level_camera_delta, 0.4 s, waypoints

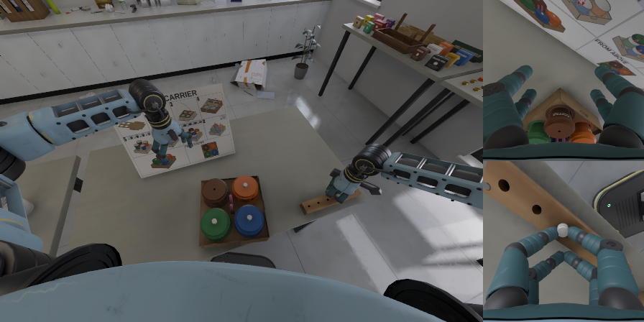R 347 585 247, 0 100 0, -55 0 -84, 9, tips 19 -13 130, 19 12 131, -19 6 128, -19 -5 128. L -236 478 365, 0 100 0, 63 0 77, 79, tips 19 48 131, 19 -47 131, -19 -48 131, -19 48 131. Base. Head 6 56. Camera 630, 0 83 56, 100 0 0

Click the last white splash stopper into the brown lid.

R500491500500500500491t500511496i500483493m500489495r500511495 L500500500500500500499t500500500i500499500m500499500r500500500 B500500500
